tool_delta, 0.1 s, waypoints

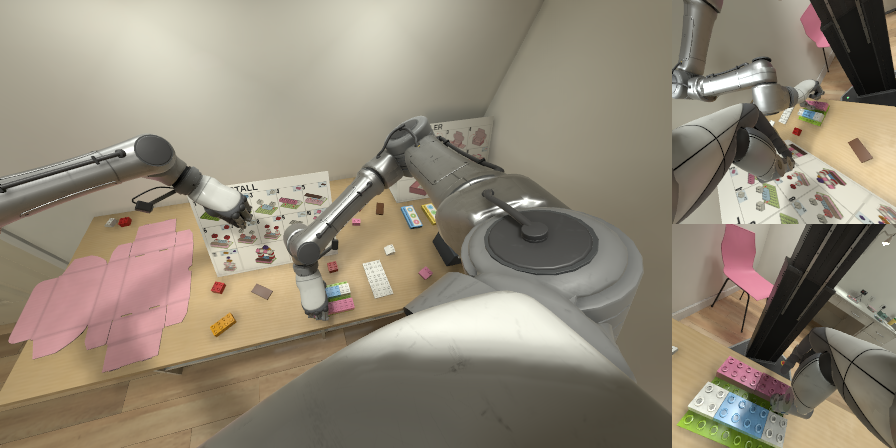R -35 680 215, 10 100 1, 17 -1 -98, 21, tips 14 24 134, 16 75 135, 7 47 77, -11 43 69. L -250 481 367, 6 98 19, -96 1 27, 0, tips 17 -42 133, 18 -55 135, 7 -48 73, -11 -45 65. Base. Head -33 52. Camera 734, 0 79 61, 100 0 0

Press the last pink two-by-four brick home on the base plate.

R501500500502500499492t500506501i500492500m500501502r500500502 L499500500500500501500t500498499i501503499m500500499r500500500 B500500501 E501500
